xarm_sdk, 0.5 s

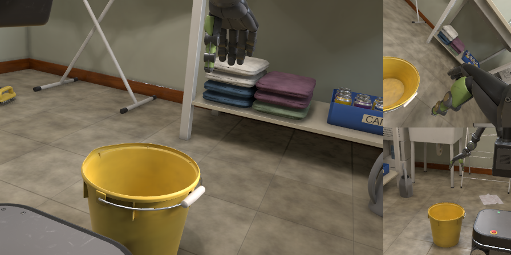R 413 -181 549, 0 0 -100, 100 0 0, 83, tips 16 -2 113, 25 100 110, 7 102 114, -11 102 110, -29 98 91. Camera -225 -384 661, 88 33 -35, 39 -91 11
arm.set_servo_cartesian([412.8, -181.2, 549.2, -180.0, -0.1, 90.0])
arm.set_gripper_position(850)
arm.move_thumb(16.1, -2.0, 113.3)
arm.move_index(25.1, 100.2, 109.7)
arm.move_middle(6.6, 102.2, 114.3)
arm.move_ring(-11.5, 101.8, 110.0)
arm.move_little(-29.3, 97.5, 90.9)

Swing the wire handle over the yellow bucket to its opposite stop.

arm.set_servo_cartesian([413.4, -181.0, 531.4, -180.0, -0.1, 90.0])
